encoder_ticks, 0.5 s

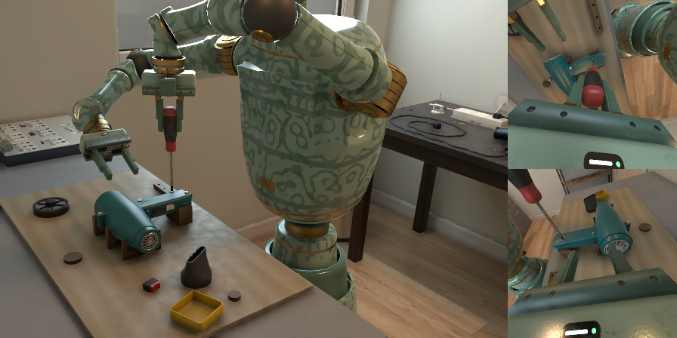R joints 78 62 -88 100 -49 56 -104, 472 -157 120, 0 91 -42, 100 1 1, 56. L joints 131 0 -104 96 147 -91 -9, 392 -64 243, 1 1 -100, -83 56 0, 29. Torso joints 277. Base. Camera 926 902 586, -58 -72 -37, -79 61 4
2934,2750,1046,3188,1494,2680,869,56,3537,2051,869,3138,3716,1017,1945,29,277,0,0,2048

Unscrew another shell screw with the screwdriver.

2935,2749,1046,3187,1494,2681,869,56,3630,2022,768,3144,3779,1145,2618,1,276,0,0,2048
